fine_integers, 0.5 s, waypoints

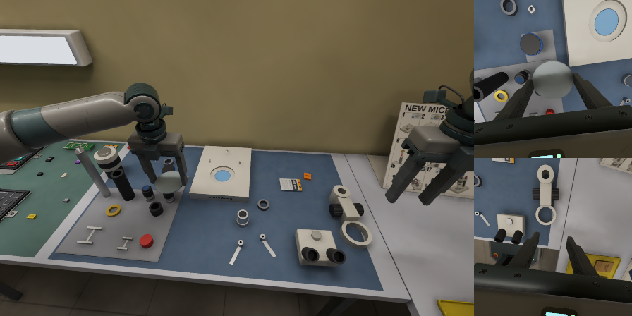R 461 -341 214, 0 0 -100, 0 -100 0, 60. L 562 256 105, 3 0 -100, 0 -100 0, 88. Base. Camera 139 7 578, 75 7 -66, 9 -100 0
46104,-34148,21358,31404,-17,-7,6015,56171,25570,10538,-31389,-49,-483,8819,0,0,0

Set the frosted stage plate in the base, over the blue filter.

46101,-34197,21339,31429,-18,-7,6015,65325,12732,8615,-31388,-65,-987,7827,4,9,0
